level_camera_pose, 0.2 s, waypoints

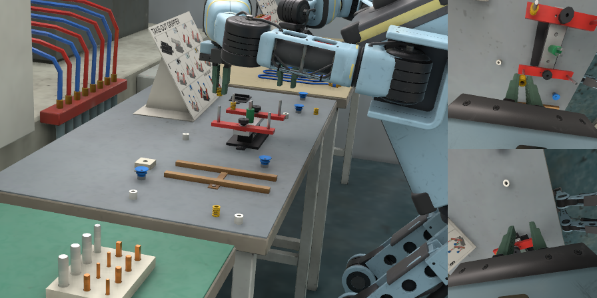R 210 445 1922, 0 100 0, 90 0 -43, 30. L 16 432 1743, -1 100 0, 93 1 -36, 14. Base. Camera 581, 2 32 95, 100 -6 0
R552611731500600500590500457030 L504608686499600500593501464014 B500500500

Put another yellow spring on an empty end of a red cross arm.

R552612731500600499590500457030 L503608687499600500593501464009 B502499500
